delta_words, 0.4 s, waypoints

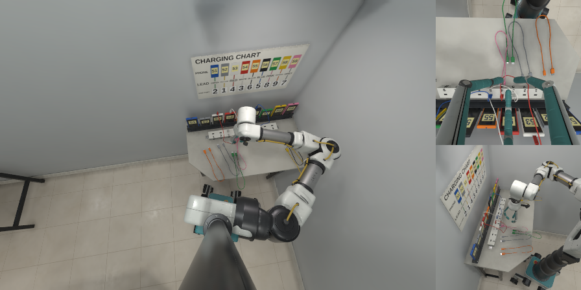R 115 899 380, -2 100 6, -94 -4 35, 28, tips 0 -20 200, 17 10 200, -18 10 200. Base. Camera 1079, 0 93 36, 100 0 0

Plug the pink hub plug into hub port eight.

R right 36 down 88 near 14 tipnear 3 cw 1 tipright 1 open 2t500499500i501500500m499500500 B500500500
